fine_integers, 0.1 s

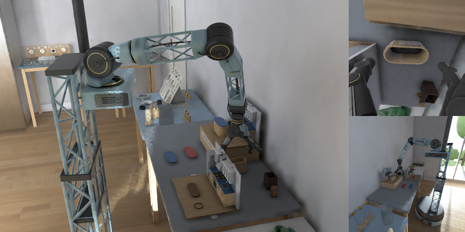R 689 122 121, 0 0 -100, 98 22 0, 143, tips 0 -85 176, 30 124 157, 0 82 178, -30 122 159. Base. Camera 301 -1463 1046, 3 92 -40, 100 -5 -3
68874,12237,12094,19589,24480,-4,14321,0,-8451,17615,3034,12448,15679,0,8200,17777,-3034,12231,15917,0,0,0

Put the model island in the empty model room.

68638,12512,9577,19507,24596,117,14294,0,-8438,17623,3034,12453,15672,0,8207,17769,-3034,12557,15595,0,0,-3
